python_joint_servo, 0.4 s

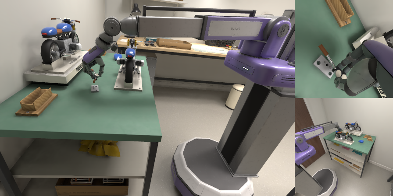R joints -7 85 252 -4 -57 -12, 852 91 927, -12 -22 -97, 94 28 -18, 16, tips 15 31 122, 23 62 123, 6 62 123, -8 29 65, -17 31 57. Torso joints 703. Base. Camera 681 780 1201, -11 -87 -48, -99 6 11
arm.servo_j([-0.123, 1.492, 0.252, -0.078, -1.003, -0.212])
arm.gripper.move(0.016)
arm.move_thumb(0.015, 0.031, 0.122)
arm.move_index(0.023, 0.062, 0.123)
arm.move_middle(0.006, 0.062, 0.123)
arm.move_ring(-0.008, 0.029, 0.065)
arm.move_little(-0.017, 0.031, 0.057)
torso.move(0.703)
base.move(0.000, 0.000, 0.000)

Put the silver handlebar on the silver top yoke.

arm.servo_j([-0.155, 1.453, 0.255, -0.129, -0.937, -0.091])
arm.gripper.move(0.001)
arm.move_thumb(0.015, 0.040, 0.120)
arm.move_index(0.022, 0.057, 0.122)
arm.move_middle(0.006, 0.056, 0.120)
arm.move_ring(-0.009, 0.029, 0.063)
arm.move_little(-0.016, 0.031, 0.058)
